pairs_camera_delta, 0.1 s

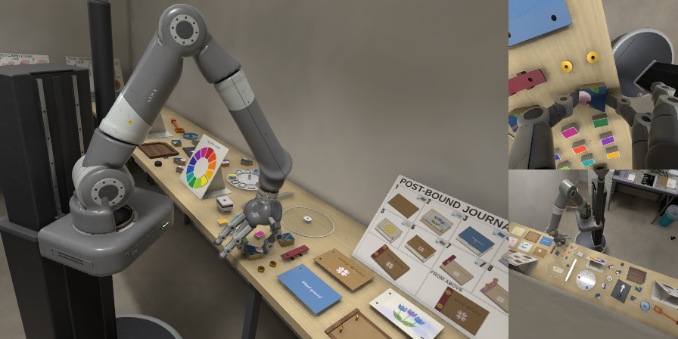R 0 238 962, -20 91 37, -94 -7 -34, 43, tips 0 -36 176, 30 106 171, 0 30 178, -30 107 170. Base. Camera 625, 12 -91 -40

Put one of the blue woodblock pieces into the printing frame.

position x=+0 y=-7 z=-3 rotation rx=-0.1 ry=-0.2 rz=+0.4 grip=-15 thumb thumb_x=+0 thumb_y=+10 thumb_z=-2 index index_x=+0 index_y=-5 index_z=+2 middle middle_x=+0 middle_y=-13 middle_z=-4 ring ring_x=+0 ring_y=-8 ring_z=+5 | base forward=+0 left=+0 turn_left=+0.0
